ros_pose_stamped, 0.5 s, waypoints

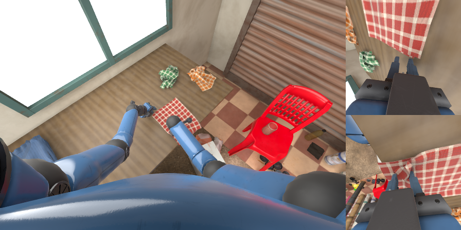R 454 -21 829, 13 -15 -98, 76 65 0, 33. L 619 164 830, 50 -36 -79, -50 62 -60, 24. Base. Camera 95 3 1743, 47 2 -88, 4 -100 0
right_pose: {position: {x: 0.4537, y: -0.0210, z: 0.8290}, orientation: {x: 0.417, y: 0.903, z: -0.043, w: 0.092}}
right_gripper: {position: 0.0328}
left_pose: {position: {x: 0.6194, y: 0.1637, z: 0.8297}, orientation: {x: -0.337, y: 0.884, z: -0.273, w: 0.177}}
left_gripper: {position: 0.0239}
base: {forward: 0.0000, left: 0.0000, turn_left: 0.000}

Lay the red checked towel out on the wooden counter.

right_pose: {position: {x: 0.4367, y: -0.0292, z: 0.8327}, orientation: {x: 0.417, y: 0.903, z: -0.043, w: 0.092}}
right_gripper: {position: 0.0569}
left_pose: {position: {x: 0.6428, y: 0.1954, z: 0.8447}, orientation: {x: -0.336, y: 0.884, z: -0.273, w: 0.177}}
base: {forward: -0.0001, left: 0.0001, turn_left: 0.000}
